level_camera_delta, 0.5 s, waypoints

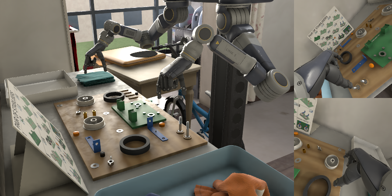R -277 388 1382, 6 97 -22, -96 -1 -29, 59, tips 15 -4 125, 15 97 126, 6 44 75, -10 40 66, -21 39 60. L 75 368 962, 1 100 0, 96 -1 28, 57, tips 15 4 125, 15 -92 126, 6 -43 75, -10 -41 66, -21 -39 60. Base. Camera 555, -1 37 93, 100 3 0

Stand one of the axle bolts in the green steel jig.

R387573443500501500470t501521482i502477482m500500500r500500501l499500500 L528535485500578500472t500481500i500521500m500500500r500500500l499500500 B500500500
